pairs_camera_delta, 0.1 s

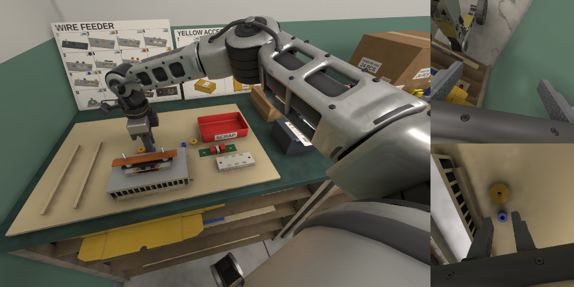R -208 3 517, 0 71 71, -23 -69 69, 28. L -313 319 -91, 0 71 70, -86 36 -36, 110. Base. Head -30 45. Camera 408, 0 -71 -70

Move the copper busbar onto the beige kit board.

R: position x=+0 y=-33 z=-34 rotation rx=+0.0 ry=+0.1 rz=+0.0 | L: position x=+0 y=+0 z=+0
